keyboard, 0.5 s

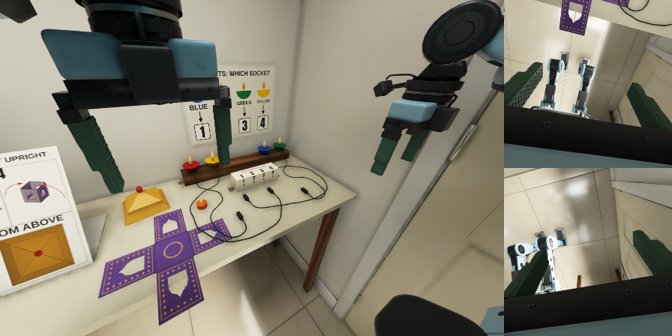R 300 167 312, 0 100 0, 88 0 48, 110. L -91 99 175, 0 100 0, 88 0 48, 110. Base. Camera 1203, 0 50 86, 100 0 0

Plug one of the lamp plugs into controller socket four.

B 0 35 0.0
